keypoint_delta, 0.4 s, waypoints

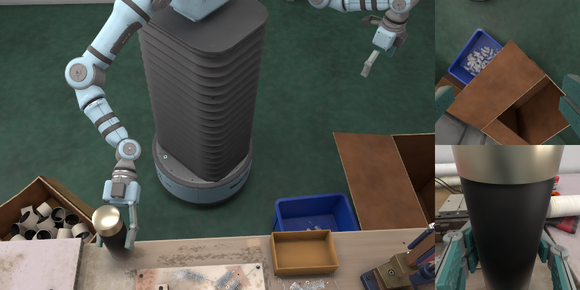R -239 903 359, -6 26 -96, -100 0 6, 60. L 502 817 905, 0 100 0, 67 0 75, 120. Camera 1022, 1 81 59, 100 -1 0

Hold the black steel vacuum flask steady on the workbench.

R501498507493500502516499499 L500500501503499497497499502
